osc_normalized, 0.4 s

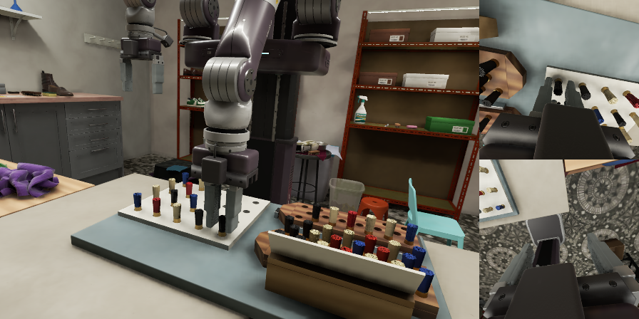R 318 -201 249, 0 0 -100, 0 -100 0, 94. L 537 171 53, 0 0 -100, 1 -100 0, 25. Base. Camera 915 362 270, -88 -39 -25, -42 91 6

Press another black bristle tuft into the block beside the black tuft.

[0.000, 0.000, 0.000, 0.000, 0.000, 0.000, -1.00, 0.000, -0.001, -0.005, 0.001, 0.004, 0.000, 1.00, 0.000, 0.000, 0.000]
